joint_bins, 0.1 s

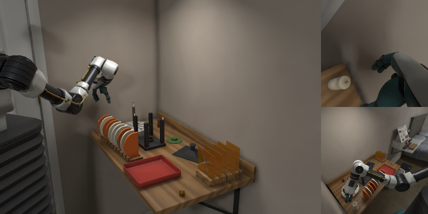R joints 52 -6 72 29 -98 -70, 632 -89 207, 23 -5 -97, 18 98 0, 76, tips 15 1 124, 24 90 126, 6 93 125, -10 40 66, -21 39 60. Torso joints 387. Base. Camera -708 -1027 666, 87 38 -30, 40 -92 -1

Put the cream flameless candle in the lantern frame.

125 127 121 128 136 125 169 128 125 128 128 126 128 128 130 128 128 128 128 128 128 128 128 128 128 128
